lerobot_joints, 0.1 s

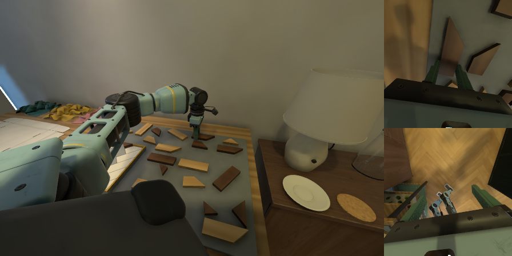R joints 147 96 -93 139 -73 108 -100, 286 -401 148, 1 -1 -100, -57 -82 0, 110. L joints 120 66 -95 70 92 -87 -46, 540 554 31, 0 0 -100, -77 -64 -1, 38. Torso joints 384. Base. Head 55 32. Camera 174 73 449, 49 69 -53, 82 -57 0
{"right_j1.pos": 147.2, "right_j2.pos": 96.4, "right_j3.pos": -93.4, "right_j4.pos": 139.2, "right_j5.pos": -73.3, "right_j6.pos": 108.4, "right_j7.pos": -99.6, "right_grip.pos": 100, "left_j1.pos": 119.9, "left_j2.pos": 65.9, "left_j3.pos": -94.8, "left_j4.pos": 69.7, "left_j5.pos": 91.6, "left_j6.pos": -86.5, "left_j7.pos": -46.2, "left_grip.pos": 35, "t1.pos": 384.3, "forward.pos": 0.0, "left.pos": 0.0, "turn_left.pos": 0.0, "pan.pos": 55.1, "tilt.pos": 32.1}

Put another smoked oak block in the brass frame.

{"right_j1.pos": 147.3, "right_j2.pos": 96.5, "right_j3.pos": -93.4, "right_j4.pos": 139.3, "right_j5.pos": -73.3, "right_j6.pos": 108.4, "right_j7.pos": -99.6, "right_grip.pos": 100, "left_j1.pos": 120.6, "left_j2.pos": 65.9, "left_j3.pos": -94.4, "left_j4.pos": 69.8, "left_j5.pos": 91.5, "left_j6.pos": -87.6, "left_j7.pos": -46.2, "left_grip.pos": 26, "t1.pos": 384.3, "forward.pos": 0.0, "left.pos": 0.0, "turn_left.pos": 0.0, "pan.pos": 55.0, "tilt.pos": 32.0}
